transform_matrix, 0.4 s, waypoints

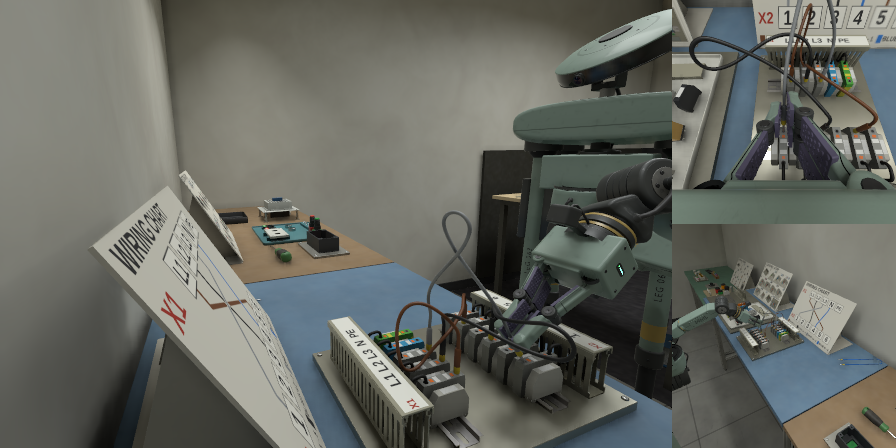R 761 48 100, 71 -29 -63, -38 -92 0, 6. Base. Camera 1168 170 307, -67 -72 -19, -73 69 -2
matrix: 0.586 -0.382 0.715 0.761 -0.245 -0.924 -0.293 0.048 0.773 -0.004 -0.635 0.100; gripper: 0.006
base: 0.000 0.000 0.000

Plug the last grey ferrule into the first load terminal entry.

matrix: 0.593 -0.382 0.709 0.756 -0.246 -0.924 -0.291 0.050 0.767 -0.002 -0.642 0.095; gripper: 0.000
